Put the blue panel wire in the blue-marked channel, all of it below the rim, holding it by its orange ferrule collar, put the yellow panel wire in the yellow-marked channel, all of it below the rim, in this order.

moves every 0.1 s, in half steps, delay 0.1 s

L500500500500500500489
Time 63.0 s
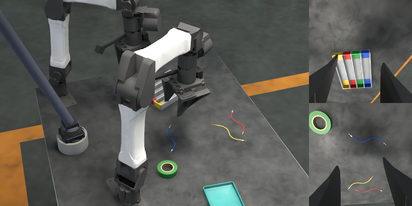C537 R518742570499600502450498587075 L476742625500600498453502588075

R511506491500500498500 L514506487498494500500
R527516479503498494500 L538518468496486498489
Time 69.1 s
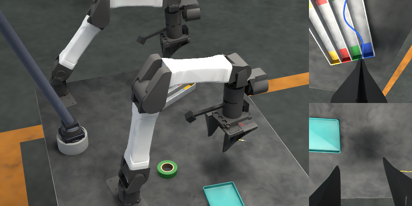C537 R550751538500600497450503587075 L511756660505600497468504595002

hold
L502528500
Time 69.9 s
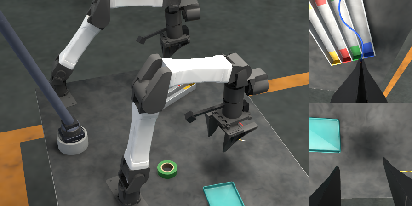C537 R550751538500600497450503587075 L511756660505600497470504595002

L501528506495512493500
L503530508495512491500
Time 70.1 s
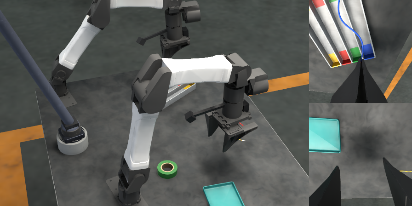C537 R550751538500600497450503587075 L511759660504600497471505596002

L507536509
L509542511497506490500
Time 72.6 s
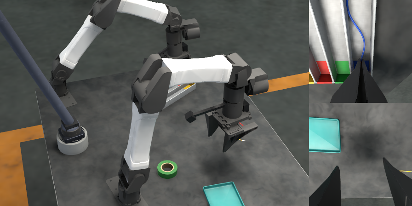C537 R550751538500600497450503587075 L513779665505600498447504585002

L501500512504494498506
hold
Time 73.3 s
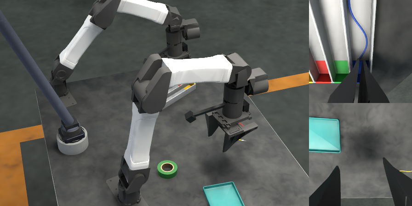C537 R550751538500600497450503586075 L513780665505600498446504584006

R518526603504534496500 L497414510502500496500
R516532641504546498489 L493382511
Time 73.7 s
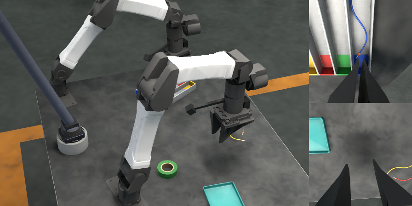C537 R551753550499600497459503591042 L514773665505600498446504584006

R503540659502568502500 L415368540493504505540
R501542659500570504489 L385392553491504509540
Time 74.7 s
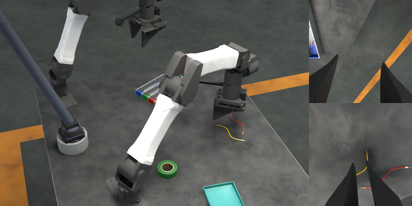C537 R553771594497600496516504599020 L485752685499600496445503584075

R500534518502508502500
hold
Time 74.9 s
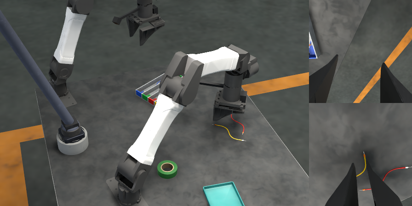C537 R554773595498600497520503598020 L484751687500600496447503585075

hold
R498532514502502504500
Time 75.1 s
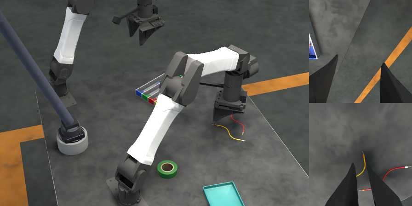C537 R554773595498600497521503598020 L484751687500600496447503585075

R498540516501500506500
R500548518
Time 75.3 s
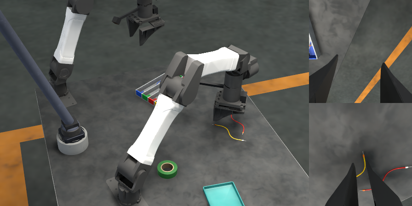C537 R554774595498600497521503598020 L484751687500600496448503585075

R500554518501500508500
R502556518
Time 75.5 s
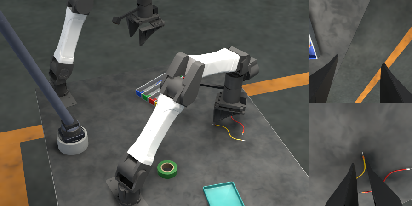C537 R554776595497600497521504598020 L484751687500600496448503585075

R502554518
R502552516502500504500
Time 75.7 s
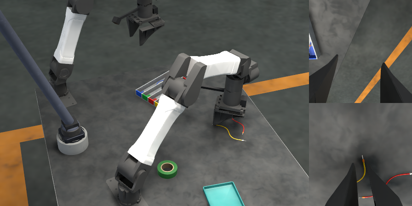C537 R554779596496600496521505598020 L484751687500600496448503585075

R500550514502500504500
R499546512
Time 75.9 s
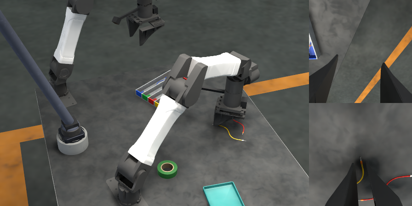C537 R554780596496600496521505598020 L484751687500600496448503585075

R497540510
hold
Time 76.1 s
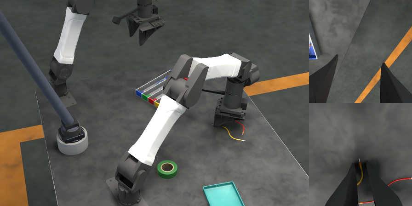C537 R555782597496600496521505598020 L484751687500600496448503585075

hold
R496536504497500506480
R494538499
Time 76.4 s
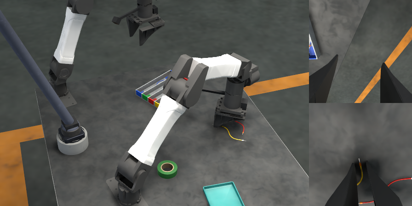C537 R555782597496600496521505598020 L484751687500600496448503585075

R494538497495500507500
hold
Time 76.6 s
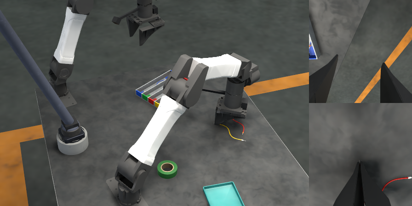C537 R555782597496600498521503598002 L484751687500600496448503585075

hold
hold
hold
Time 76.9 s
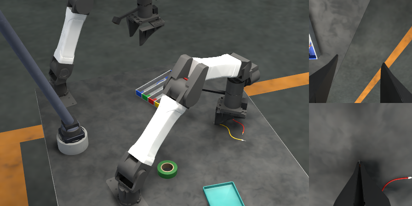C537 R555782597496600498521503598002 L484751687500600496448503585075

R490500499495500505500
R492464503498498502500
R487428507502494502500
R485400508504488500500
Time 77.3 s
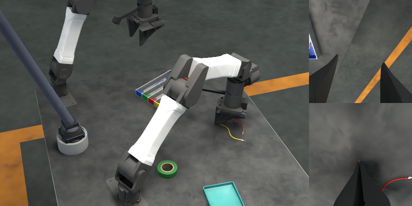C537 R555781597496600497521504598002 L484751687500600496448503585075

R479390508508474499500
R470390502510460499500
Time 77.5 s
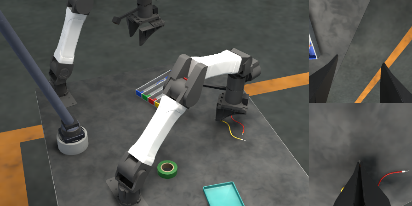C537 R556776599498600499521502598002 L484751687500600496448503585075

R464398502512450497500
R459402505517444496500
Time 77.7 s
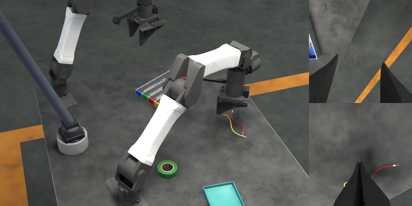C537 R556771599499600500517500598002 L484751687500600496448503585075

R458406515519440490500
R457412525523440489500
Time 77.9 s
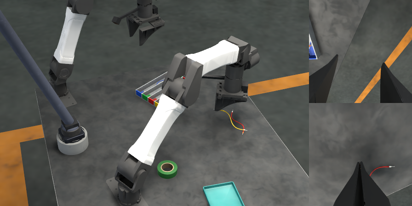C537 R554767599499600501505499600002 L484751687500600496448503585075

R452422531521438488500
R446436534519436492500
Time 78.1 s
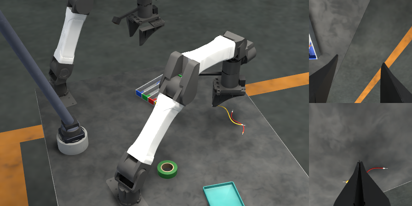C537 R552762600501600504492496600002 L484751687500600496448503585075

R442456533513436495500
R438474533506436497500
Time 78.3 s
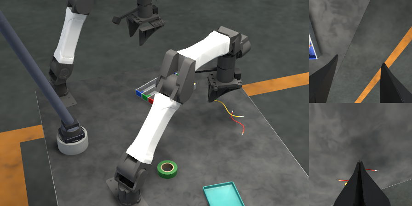C537 R549760603502600507479493597002 L484751687500600496448503585075

R438482535504436496500
R438488535502438496500
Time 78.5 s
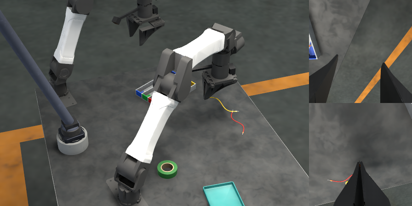C537 R545759605502600509465492593002 L484751687500600496448503585075

R443492536503438494500
R449494536503440490500
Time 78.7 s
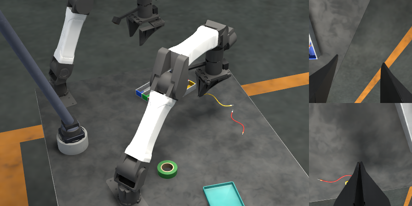C537 R540758608502599510452492587002 L484751687500600496448503585075

R452502535501440490500
R454510535499440490500
